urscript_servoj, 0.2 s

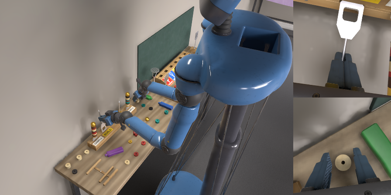R joints 11 4 80 -12 -57 -156, 546 -342 25, 43 -26 -87, -51 -86 0, 42. L joints -21 3 88 -17 -33 19, 616 45 139, 85 -16 -51, 19 98 0, 5. Torso joints 782. Base. Camera -54 1046 1296, 27 -72 -64, -93 -38 3
servoj([0.1844, 0.0775, 1.3938, -0.2121, -0.9865, -2.7166]) # right
rq_move(142) # right
servoj([-0.3697, 0.0466, 1.5370, -0.2908, -0.5697, 0.3368]) # left
rq_move(242) # left
set_torso([0.782])
set_base([0.000, 0.000, 0.0000])

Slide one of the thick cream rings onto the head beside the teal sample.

servoj([0.1846, 0.0830, 1.3677, -0.2145, -0.9664, -2.7114]) # right
servoj([-0.3681, 0.0441, 1.5232, -0.3027, -0.5306, 0.3566]) # left
rq_move(255) # left
set_base([0.000, 0.000, 0.0002])
